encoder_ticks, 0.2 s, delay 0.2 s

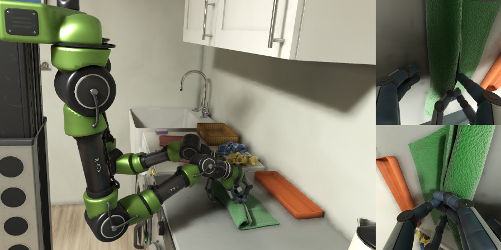R joints -19 3 111 -19 -44 -153, 620 -64 903, 52 15 -84, -85 3 -52, 0, tips 0 -5 144, 12 0 145, -12 -1 144. L joints -29 6 110 -22 -60 -146, 573 -9 890, 33 -17 -93, 94 4 33, 71, tips 0 45 145, 12 -44 147, -12 -43 146. Torso joints 584. Base. Camera 116 -1015 1466, 27 92 -27, 96 -26 7
1829,2077,3310,1832,1553,306,0,0,-5,144,12,0,145,-12,-1,144,1716,2117,3300,1792,1368,392,71,0,45,145,12,-44,147,-12,-43,146,584,0,0,2048

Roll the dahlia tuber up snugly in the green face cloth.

1829,2090,3348,1845,1504,283,1,0,7,138,12,-8,141,-12,-7,141,1729,2139,3272,1801,1381,383,72,0,45,145,12,-44,146,-12,-44,146,584,0,0,2048
